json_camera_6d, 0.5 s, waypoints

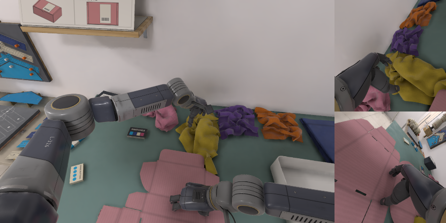R 74 322 543, 1 67 74, -97 -16 16, 83, tips 15 -2 124, 24 96 125, 6 96 125, -10 40 66, -21 39 59. L 127 29 716, 3 71 70, -66 55 -52, 73, tips 15 -3 125, 24 -91 126, 6 -90 125, -10 -40 66, -22 -39 59. Base. Head 8 42. Camera 1420, 0 -74 -67
{"right": {"position": [0.074, 0.322, 0.543], "rotation": [-0.223, 0.728, -0.649, -0.975, -0.158, 0.158], "gripper": 0.083, "thumb": [0.015, -0.002, 0.124], "index": [0.024, 0.096, 0.125], "middle": [0.006, 0.096, 0.125], "ring": [-0.010, 0.040, 0.066], "little": [-0.021, 0.039, 0.059]}, "left": {"position": [0.127, 0.029, 0.716], "rotation": [0.754, 0.445, -0.483, -0.656, 0.547, -0.520], "gripper": 0.073, "thumb": [0.015, -0.003, 0.125], "index": [0.024, -0.091, 0.126], "middle": [0.006, -0.090, 0.125], "ring": [-0.010, -0.040, 0.066], "little": [-0.022, -0.039, 0.059]}, "base": [0.000, 0.000, 0.000], "head": [0.140, 0.732]}

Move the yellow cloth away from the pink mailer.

{"right": {"position": [0.076, 0.327, 0.547], "rotation": [-0.220, 0.729, -0.648, -0.975, -0.145, 0.167], "gripper": 0.085, "thumb": [0.015, -0.003, 0.124], "index": [0.025, 0.097, 0.126], "middle": [0.007, 0.096, 0.126], "ring": [-0.010, 0.040, 0.066], "little": [-0.021, 0.039, 0.059]}, "left": {"position": [0.157, 0.064, 0.707], "rotation": [0.724, 0.463, -0.512, -0.690, 0.484, -0.539], "gripper": 0.073, "thumb": [0.015, -0.003, 0.125], "index": [0.024, -0.091, 0.126], "middle": [0.006, -0.091, 0.125], "ring": [-0.010, -0.040, 0.066], "little": [-0.021, -0.039, 0.059]}, "base": [0.001, 0.000, 0.000], "head": [0.139, 0.731]}
